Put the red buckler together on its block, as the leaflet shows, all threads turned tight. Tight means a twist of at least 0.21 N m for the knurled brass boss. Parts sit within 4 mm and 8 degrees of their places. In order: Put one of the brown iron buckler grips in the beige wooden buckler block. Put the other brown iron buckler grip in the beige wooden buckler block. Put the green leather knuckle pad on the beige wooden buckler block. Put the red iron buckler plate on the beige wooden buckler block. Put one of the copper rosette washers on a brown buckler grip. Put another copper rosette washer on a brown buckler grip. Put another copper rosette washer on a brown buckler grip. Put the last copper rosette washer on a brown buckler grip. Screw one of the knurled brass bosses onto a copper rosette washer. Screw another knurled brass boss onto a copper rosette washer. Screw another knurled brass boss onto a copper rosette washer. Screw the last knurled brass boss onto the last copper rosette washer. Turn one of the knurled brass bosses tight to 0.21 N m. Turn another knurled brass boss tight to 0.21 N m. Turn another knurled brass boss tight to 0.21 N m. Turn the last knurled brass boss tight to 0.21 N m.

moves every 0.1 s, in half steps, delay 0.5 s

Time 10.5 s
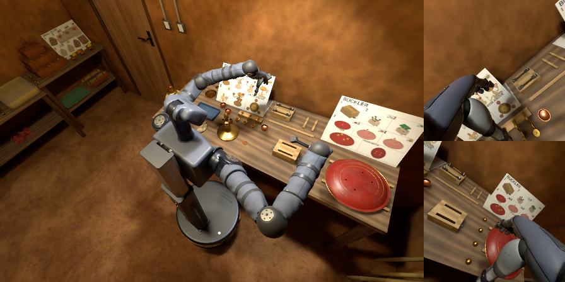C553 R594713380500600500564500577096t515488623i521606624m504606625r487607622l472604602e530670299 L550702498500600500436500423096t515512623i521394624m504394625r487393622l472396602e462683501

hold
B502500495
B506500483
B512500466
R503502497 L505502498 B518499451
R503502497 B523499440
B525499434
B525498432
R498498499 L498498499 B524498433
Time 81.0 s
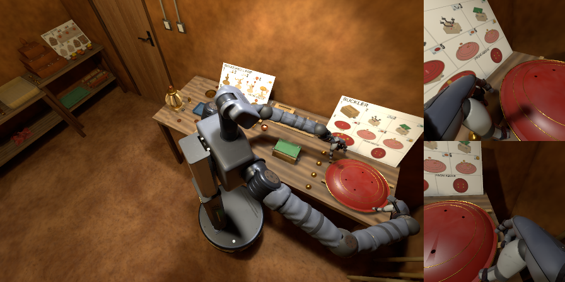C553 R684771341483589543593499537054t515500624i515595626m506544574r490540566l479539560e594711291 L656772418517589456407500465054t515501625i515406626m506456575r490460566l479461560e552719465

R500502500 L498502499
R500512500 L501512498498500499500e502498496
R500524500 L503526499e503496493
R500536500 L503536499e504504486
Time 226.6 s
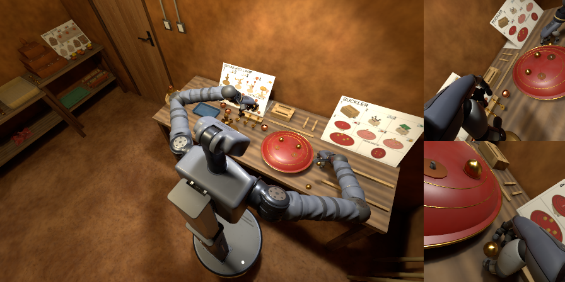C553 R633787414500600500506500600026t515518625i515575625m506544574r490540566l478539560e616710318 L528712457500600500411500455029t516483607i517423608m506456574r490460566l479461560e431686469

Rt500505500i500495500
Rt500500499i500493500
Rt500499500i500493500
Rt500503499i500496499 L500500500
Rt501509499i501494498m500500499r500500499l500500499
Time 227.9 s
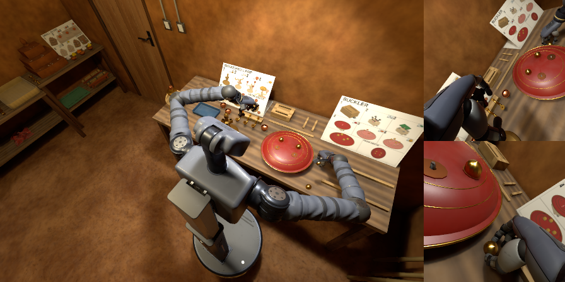C553 R633787414500600500506500600013t515527624i515567626m506544572r490540564l479539557e616710318 L528713457500600500411500455029t516483607i517423608m506456574r490460566l479461560e431686469

R498494499m500500497r500501498l500501498
R500488500
R501478503m500500497r500501498
R499470502m500501498l500501499
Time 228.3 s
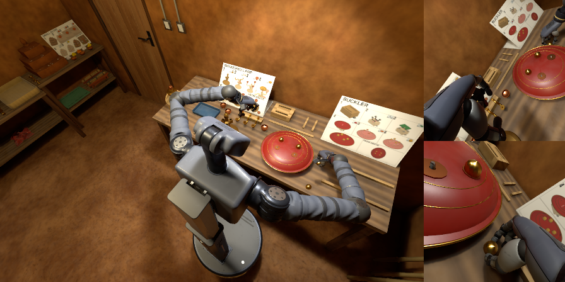C553 R633787414500600500506500600013t515528624i516567626m506544568r490540560l479539555e616710318 L528713457500600500411500455029t516483607i517423608m506456574r490460566l479461560e431686469

R496460500
R493450501r499501499l500501499
R486438502
R476430504
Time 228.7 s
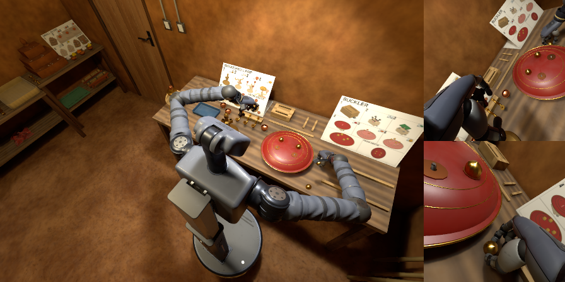C553 R633786414500600500506500600013t515528624i516567626m506544565r490541558l479540552e616710318 L528713457500600500411500455029t516483607i517423608m506456574r490460566l479461560e431686469

R466422506
R455422508e505468494
R438438511e504470500
R423460513e502486505
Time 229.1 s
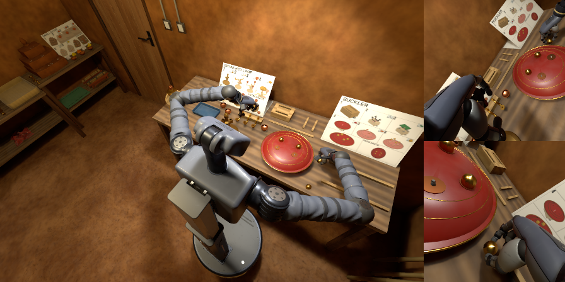C553 R633778414500600500506500600013t515528624i516567626m506545563r490542556l478541551e617706316 L528713457500600500411500455029t516483607i517423608m506456574r490460566l479461560e431686469

R414480515e501498512
R412494514e501506518
R421498514e501504522
R431498512
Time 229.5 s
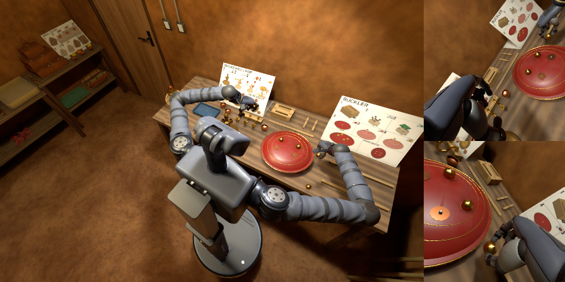C553 R625762416500600500506500600013t515528624i516567626m506545563r490542556l478542551e618700313 L528713457500600500411500455029t516483607i517423608m506456574r490460566l479461560e431686469

R446498508
R460500506
R479500503
hold
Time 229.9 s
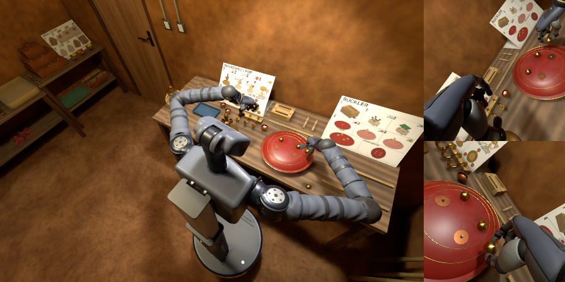C553 R608756418500600500506500600013t515528624i516567626m506545563r490542556l478542551e618699315 L528713457500600500411500455029t516483607i517423608m506456574r490460566l479461560e431686469

hold
R500500500
R500502500
R498512499
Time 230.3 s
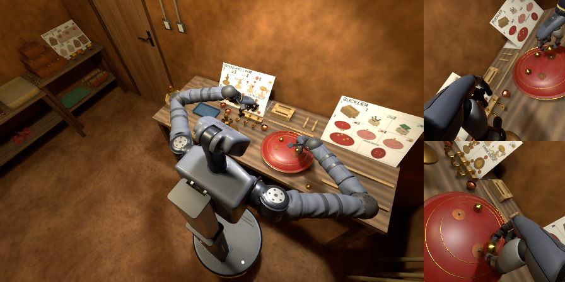C553 R596756421500600500506500600013t515528624i516567626m506545563r490542556l478542551e618700319 L528713457500600500411500455029t516483607i517423608m506456574r490460566l479461560e431686469

R498522499
R498526499
R500524500
R500518500
R500512500
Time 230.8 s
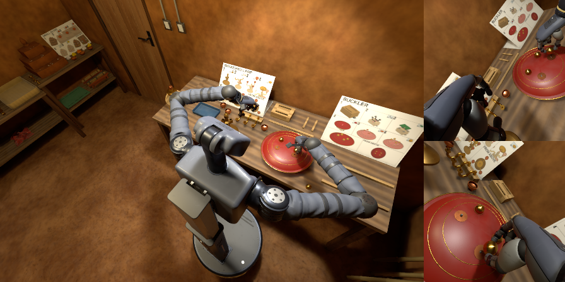C553 R595757421500600500506500600013t515528624i516567626m506545563r490542556l478542551e618700320 L528713457500600500411500455029t516483607i517423608m506456574r490460566l479461560e431686469

R500510500
R500512500
R500512500
R501510498
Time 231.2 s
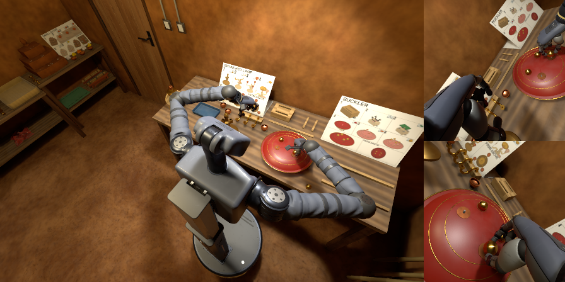C553 R595762421500600500506500600013t515528624i516567626m506545563r490542556l478542551e618703320 L528713457500600500411500455029t516483607i517423608m506456574r490460566l479461560e431686469

R500504500
hold
hold
R510502487t501509498i500491498r500501500
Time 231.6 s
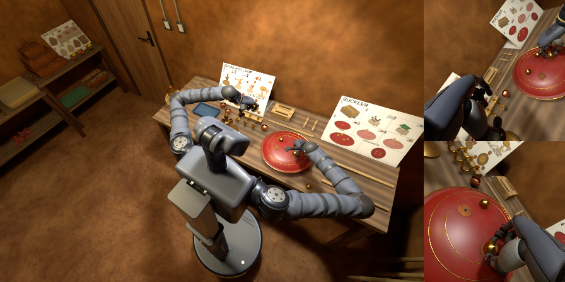C553 R595765421500600500506500600013t515527624i516567626m506545563r490542556l478542551e617704320 L528713457500600500411500455029t516483607i517423608m506456574r490460566l479461560e431686469

R519502473t500503499i500497499
R518504466t499498500i500499500r500499500
R508504464t499493501i501499500r500499500
R501502465t500492501i502499500
R495502469t500493500i502498499
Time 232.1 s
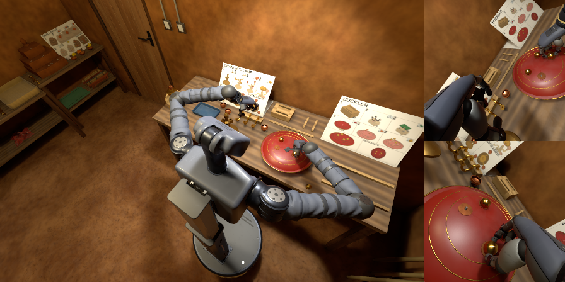C553 R595766421500600500506500600013t515527624i516567626m506545563r490542556l478542551e617704320 L528713457500600500411500455029t516483607i517423608m506456574r490460566l479461560e431686469

R485502475t500493500i502498499m500499505r500500503l500500503
R475500482i502497499m500499506r500499503l500499503
R472500489m500500506r500499507l501498506
R469500497t500499500m500500506l500499503
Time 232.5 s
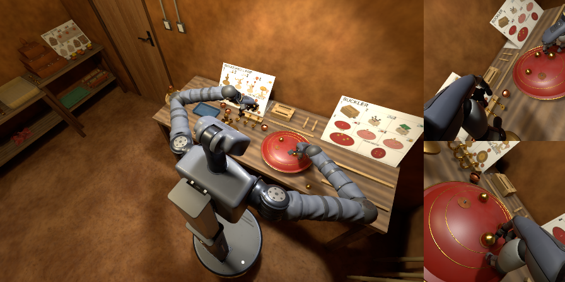C553 R598766416500600501506499600017t515528624i514575627m506545563r490542556l478542551e617703314 L528713458500600500411500455029t516483607i517423608m506456574r490460566l479461560e431686469

R466498506i502500500m500500505l500500503
R471500515i502503500m500499504r500500502l500500502
R481504522i501506500m500500502r500500502e503500528
R491504524i500508501r500500502
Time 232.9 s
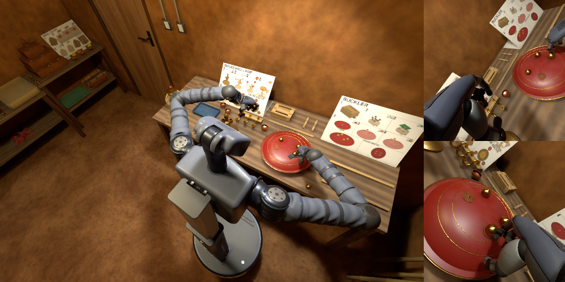C553 R597766410501600500507500600025t515520624i513577625m506544567r490541558l478541553e617703310 L528713457500600500411500455029t516483607i517423608m506456574r490460566l479461560e431686469

R501502527i499510501l500500501
R509502524i498512502r500500501
R519502522i498512502
R528502515i498511501l501499501
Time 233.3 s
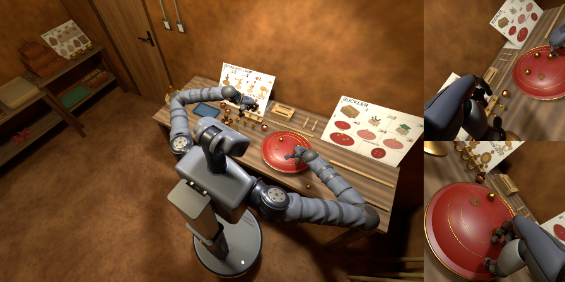C553 R592766410500600500507500600021t515519624i516568624m506544573r490540564l478540557e617704311 L528712457500600500411500455029t516483607i517423608m506456574r490460566l479461560e431686469

R532502506 L504500500
R528500495i497501500
R520498489i498497500
R514498484i498495500
